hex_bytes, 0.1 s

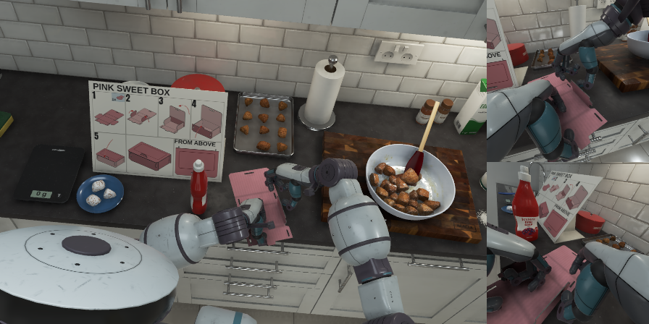R 191 1182 767, -24 96 -16, -61 -2 79, 25, tips 24 27 133, 25 90 135, 8 54 93. L 148 1210 667, 41 91 -5, 0 -6 -100, 25, tips 24 -26 134, 25 -89 134, 8 -54 93. Camera 2121, 6 79 61, 100 -7 0

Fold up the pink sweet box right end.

81E81781D7F4860859C938008008008008008008008008007FF800800800800800C8D8008008007EC7FF812800800800
